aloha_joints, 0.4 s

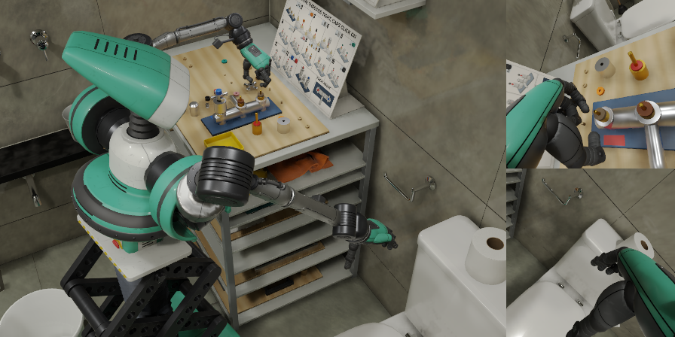R joints 25 147 -51 128 -5 13 127, 361 -469 933, 0 0 -100, 100 0 0, 96, tips 15 -12 123, 21 106 124, 4 106 125, -13 107 122, -28 104 102. L joints 106 45 -96 59 128 -75 -69, 620 259 941, 0 1 -100, -22 98 1, 18, tips 17 -24 107, 17 -70 108, 6 -44 74, -10 -40 65, -22 -40 57. Torso joints 200. Base. Camera -407 -1041 2045, 45 59 -67, 77 -63 -4
[1.847, 0.794, -1.673, 1.024, 2.235, -1.314, -1.196, 0.19, 0.017, -0.024, 0.107, 0.017, -0.070, 0.108, 0.006, -0.044, 0.074, -0.010, -0.040, 0.065, -0.022, -0.040, 0.057, 0.433, 2.562, -0.891, 2.231, -0.095, 0.224, 2.219, 1.00, 0.015, -0.012, 0.123, 0.021, 0.106, 0.124, 0.004, 0.106, 0.125, -0.013, 0.107, 0.122, -0.028, 0.104, 0.102, 0.200, 0.000, 0.000, 0.000]

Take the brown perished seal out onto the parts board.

[1.785, 0.776, -1.659, 1.061, 2.213, -1.239, -1.179, 0.19, 0.017, -0.024, 0.107, 0.017, -0.070, 0.108, 0.006, -0.044, 0.074, -0.010, -0.040, 0.066, -0.021, -0.040, 0.059, 0.435, 2.562, -0.892, 2.231, -0.096, 0.225, 2.218, 1.00, 0.015, -0.012, 0.123, 0.021, 0.106, 0.124, 0.004, 0.106, 0.125, -0.013, 0.107, 0.122, -0.028, 0.104, 0.102, 0.199, 0.000, 0.000, 0.000]
